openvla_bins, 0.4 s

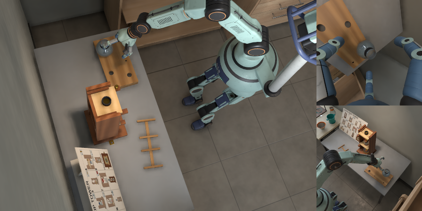R -214 -293 1890, -60 30 74, -64 -73 -23, 111, tips 0 -64 147, 55 32 146, -55 32 146. Base. Camera 1945, 14 -32 -94

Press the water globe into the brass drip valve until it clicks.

123 94 179 133 134 126 201 128 128 128 128 128 128 128 128 128 128 128 128
